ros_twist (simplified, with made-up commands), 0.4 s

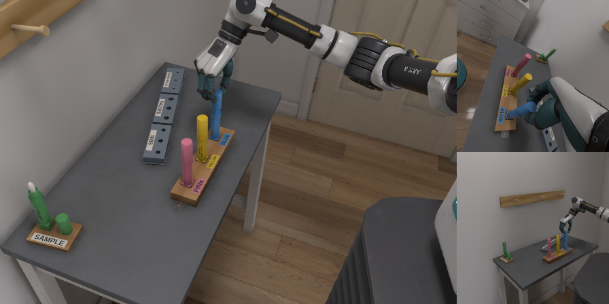R 457 -501 176, -1 0 -100, 64 77 -1, 20, tips 15 26 125, 24 61 125, 6 61 126, -10 42 58, -21 41 52. Base. Camera 377 353 833, 3 -71 -71, -99 -10 5

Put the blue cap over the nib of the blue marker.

twist: {linear: {x: 0.001, y: 0.000, z: -0.032}, angular: {x: 0.00, y: 0.00, z: 0.00}}
gripper: {position: 0.004}
thumb: {thumb_x: 0.000, thumb_y: 0.000, thumb_z: 0.000}
index: {index_x: 0.000, index_y: 0.000, index_z: 0.000}
middle: {middle_x: 0.000, middle_y: 0.000, middle_z: 0.000}
ring: {ring_x: 0.000, ring_y: 0.000, ring_z: 0.000}
little: {little_x: 0.000, little_y: 0.000, little_z: 0.000}
cmd_vel: {linear: {x: 0.000, y: 0.000}, angular: {z: 0.000}}
